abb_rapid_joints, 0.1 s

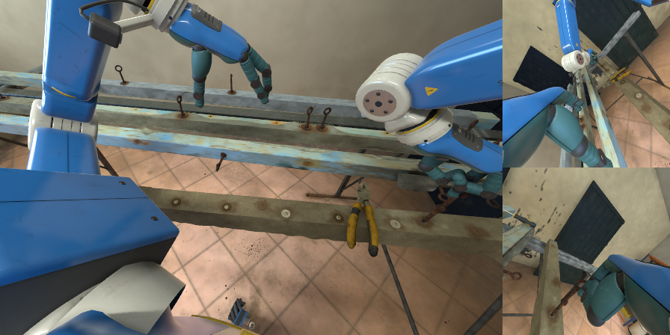R joints 136 37 -123 107 -62 106 -14, 467 -166 1238, 4 -34 -94, -16 -93 33, 0, tips 21 44 80, 17 48 124, 6 44 74. L joints 44 74 12 127 108 -95 0, 401 233 1340, 19 1 -98, -50 86 -9, 96, tips 15 13 123, 21 -106 124, 4 -107 125. Torso joints 718. Camera 126 45 1508, 61 33 -73, 48 -88 0
T_ROB_R: MoveAbsJ [136.2,37.4,-123.3,106.8,-62.1,106.2,-13.5], vmax, fine, tool0;
T_ROB_R: g_MoveTo 0.0;
T_ROB_R: Set_thumb [20.7,44.3,80.2];
T_ROB_R: Set_index [17.2,47.7,124.4];
T_ROB_R: Set_middle [6.3,43.6,74.3];
T_ROB_L: MoveAbsJ [44.3,73.6,12.0,127.0,108.1,-95.3,0.4], vmax, fine, tool0;
T_ROB_L: g_MoveTo 96.0;
T_ROB_L: Set_thumb [15.0,12.6,122.7];
T_ROB_L: Set_index [21.2,-105.6,124.3];
T_ROB_L: Set_middle [4.0,-106.6,125.0];
Set_torso [717.6];

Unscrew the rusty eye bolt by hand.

T_ROB_R: MoveAbsJ [135.6,40.5,-125.2,107.5,-65.0,105.7,-15.4], vmax, fine, tool0;
T_ROB_R: g_MoveTo 0.3;
T_ROB_R: Set_thumb [20.6,44.4,80.3];
T_ROB_R: Set_index [15.4,54.8,125.9];
T_ROB_R: Set_middle [6.2,43.4,74.2];
T_ROB_L: MoveAbsJ [45.7,73.6,10.2,126.8,107.6,-94.8,0.7], vmax, fine, tool0;
T_ROB_L: Set_thumb [15.1,12.2,122.4];
T_ROB_L: Set_index [21.3,-105.5,123.6];
T_ROB_L: Set_middle [4.1,-106.7,125.0];
